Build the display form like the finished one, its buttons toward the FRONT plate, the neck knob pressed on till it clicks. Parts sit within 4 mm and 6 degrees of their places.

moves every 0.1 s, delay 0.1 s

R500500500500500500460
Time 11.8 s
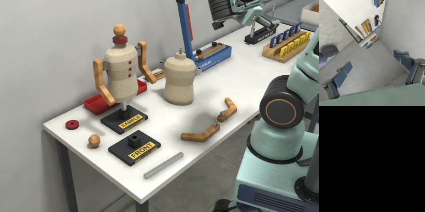C533 R581597534556529578434459563138e607540434

R495502496498500502460
R488506491496499505460
R481511484493498508460
R475516479489497511460
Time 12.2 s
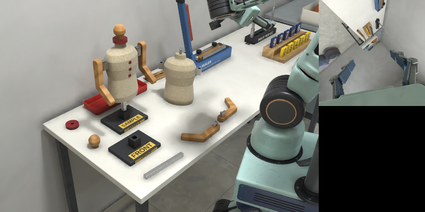C533 R577599532553535577436458564115e608540434

R471521476486497511460
R469525474484498509460
R469531474483498507463
R472535475482497505500
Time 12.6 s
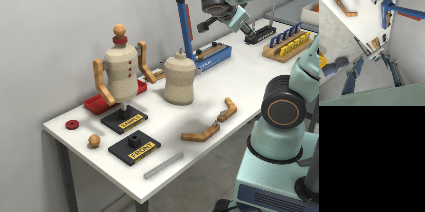C533 R563610519543560567439465571050e608540437

R474538476482497503500
R474541475482497501500
R473541475484497499500
R474539475486498497500
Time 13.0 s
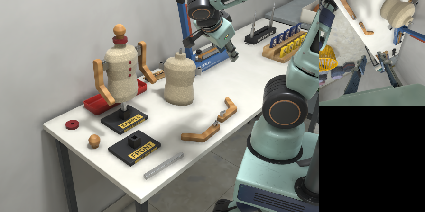C533 R553625510540575553437480575042e601538440

R473538474488498497500
R472536473489498497500
R471535471492499497500
R470534471495499498500
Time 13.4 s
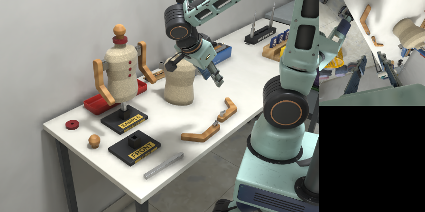C533 R542641498543580542434497575042e582535446

R470531471497499499500
R469531470
R468531470499500501500
R469530470
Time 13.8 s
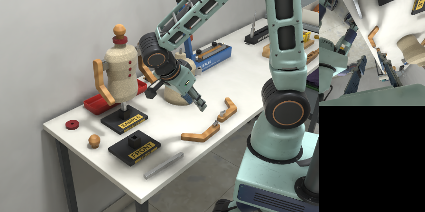C533 R526657484545580540434500575042e556539447

R469531470
R469531471
R469532471
R470533471
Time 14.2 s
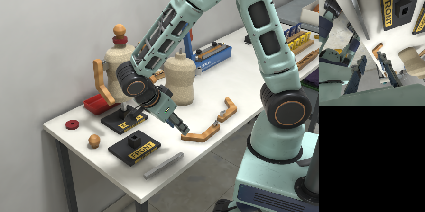C533 R513670471545580539434500575042e537546445

R474533475
R479531480
R486526487
R494520494e486512494
